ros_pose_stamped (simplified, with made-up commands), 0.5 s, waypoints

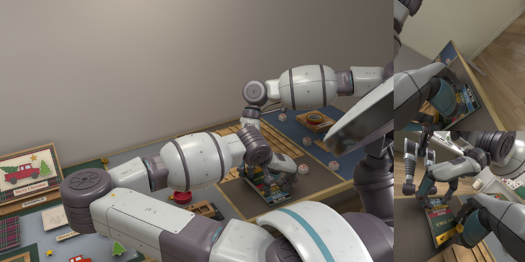R 682 -19 48, -1 1 -100, -70 71 1, 33, tips 21 32 153, 33 85 155, 9 85 154. L 572 -54 31, 24 1 -97, -7 100 -1, 35, tips 21 -32 152, 34 -88 154, 9 -86 154. Base. Camera -238 490 819, 81 -29 -51, -37 -93 -5
right_pose: {position: {x: 0.6816, y: -0.0189, z: 0.0481}, orientation: {x: 0.378, y: -0.926, z: -0.006, w: 0.001}}
right_gripper: {position: 0.0326}
right_thumb: {thumb_x: 0.0214, thumb_y: 0.0317, thumb_z: 0.1535}
right_index: {index_x: 0.0335, index_y: 0.0846, index_z: 0.1550}
right_middle: {middle_x: 0.0088, middle_y: 0.0848, middle_z: 0.1541}
left_pose: {position: {x: 0.5723, y: -0.0539, z: 0.0312}, orientation: {x: -0.037, y: 0.992, z: 0.000, w: 0.122}}
left_gripper: {position: 0.0350}
left_thumb: {thumb_x: 0.0215, thumb_y: -0.0317, thumb_z: 0.1521}
left_index: {index_x: 0.0336, index_y: -0.0881, index_z: 0.1540}
left_middle: {middle_x: 0.0090, middle_y: -0.0861, middle_z: 0.1536}
base: {forward: 0.0000, left: 0.0000, turn_left: 0.000}

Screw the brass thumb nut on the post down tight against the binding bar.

right_pose: {position: {x: 0.6813, y: -0.0177, z: 0.0459}, orientation: {x: 0.566, y: -0.824, z: -0.004, w: 0.006}}
right_gripper: {position: 0.0325}
right_thumb: {thumb_x: 0.0213, thumb_y: 0.0318, thumb_z: 0.1534}
right_index: {index_x: 0.0334, index_y: 0.0845, index_z: 0.1550}
right_middle: {middle_x: 0.0095, middle_y: 0.0857, middle_z: 0.1537}
left_pose: {position: {x: 0.5742, y: -0.0519, z: 0.0230}, orientation: {x: -0.038, y: 0.992, z: 0.007, w: 0.122}}
left_gripper: {position: 0.0370}
left_thumb: {thumb_x: 0.0215, thumb_y: -0.0307, thumb_z: 0.1531}
left_index: {index_x: 0.0338, index_y: -0.0877, index_z: 0.1543}
left_middle: {middle_x: 0.0090, middle_y: -0.0871, middle_z: 0.1536}
